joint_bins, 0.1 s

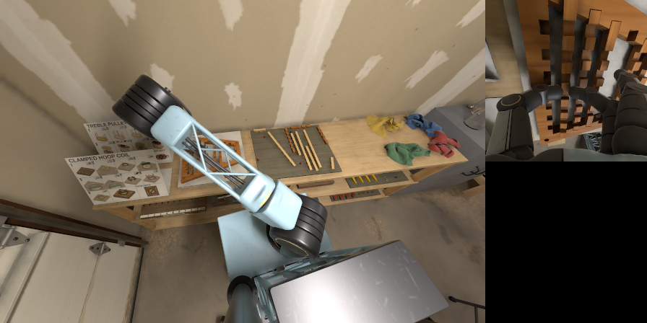R joints -47 58 -25 89 20 44 115, 694 334 67, -2 -15 -99, -14 -98 16, 9, tips 0 -18 158, 30 95 176, 0 14 160, -30 95 176. Torso joints 652. Base. Head -16 57. Camera 7 185 930, 52 -15 -84, -27 -96 0

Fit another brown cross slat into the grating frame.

131 127 131 131 130 123 125 0 128 128 128 128 128 128 128 128 128 128 128 128 128 128 128 128 128 128
